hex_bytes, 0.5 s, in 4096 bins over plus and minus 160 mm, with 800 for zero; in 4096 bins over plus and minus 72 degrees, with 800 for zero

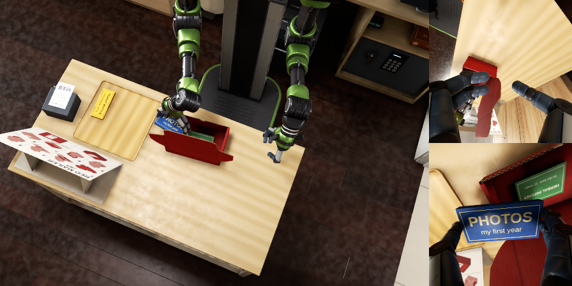R -150 1661 655, -6 98 -17, 84 -4 -54, 126, tips 0 -74 144, 12 73 146, -12 73 146. L 222 1553 512, -39 92 -4, 10 0 -100, 35, tips 0 26 130, 12 -25 130, -12 -25 130. Base. Camera 2548, 1 95 32, 100 -1 0

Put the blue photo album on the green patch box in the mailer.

89CC0781F80580C6B015A800800800800800800800800800809808801800800800B97800800800800800800800800800800800800
